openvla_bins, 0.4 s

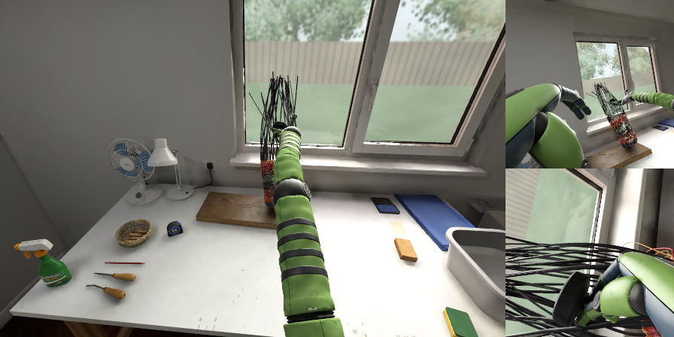R 117 -195 1161, -56 -33 76, 72 26 64, 0, tips 18 35 147, 16 52 143, 6 37 67. L -561 79 436, 64 42 64, -24 90 -36, 118, tips 15 27 141, 23 -110 144, 6 -110 144. Head -40 29. Camera 840, 0 -87 -48

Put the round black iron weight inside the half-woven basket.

128 128 129 127 128 128 0 131 129 128 128 129 130 128 128 128 128 128 128 128 128 128 255 128 128 128 128 128 128 128 128 128 128 128
